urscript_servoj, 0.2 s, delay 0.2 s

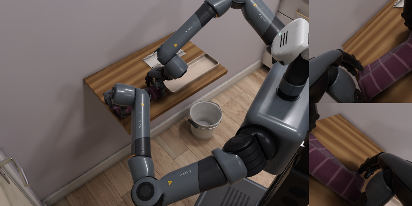R joints 116 44 -112 102 -102 65 -74, 535 -36 881, -1 1 -100, 93 -37 -2, 67, tips 17 6 123, 27 89 125, 6 89 125, -13 40 67. L joints 48 59 -46 113 56 -66 33, 610 136 884, -1 1 -100, -90 44 1, 68, tips 17 -4 124, 27 -89 125, 6 -89 125, -13 -40 67. Torso joints 557. Base. Camera 61 722 1887, 34 -53 -78, -85 -52 -1
servoj([2.0303, 0.7717, -1.9530, 1.7870, -1.7774, 1.1393, -1.2848]) # right
rq_move(78) # right
set_thumb([0.017, 0.006, 0.123]) # right
set_index([0.027, 0.089, 0.125]) # right
set_middle([0.006, 0.089, 0.125]) # right
set_ring([-0.013, 0.040, 0.067]) # right
servoj([0.8316, 1.0243, -0.8102, 1.9664, 0.9737, -1.1577, 0.5799]) # left
rq_move(74) # left
set_thumb([0.017, -0.004, 0.124]) # left
set_index([0.027, -0.089, 0.125]) # left
set_middle([0.006, -0.089, 0.125]) # left
set_ring([-0.013, -0.040, 0.067]) # left
set_torso([0.557])
set_base([0.000, 0.000, 0.0000])

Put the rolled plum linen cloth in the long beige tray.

servoj([2.0076, 0.7474, -1.9626, 1.7827, -1.8062, 1.1276, -1.2517]) # right
rq_move(116) # right
set_thumb([0.017, 0.014, 0.123]) # right
set_index([0.027, 0.083, 0.125]) # right
set_middle([0.006, 0.081, 0.125]) # right
set_ring([-0.014, 0.040, 0.066]) # right
servoj([0.8054, 1.0196, -0.8274, 1.9656, 0.9357, -1.1354, 0.5841]) # left
rq_move(111) # left
set_thumb([0.017, -0.011, 0.124]) # left
set_index([0.027, -0.080, 0.125]) # left
set_middle([0.006, -0.080, 0.125]) # left
set_ring([-0.013, -0.041, 0.067]) # left
set_base([0.000, 0.000, 0.0003])
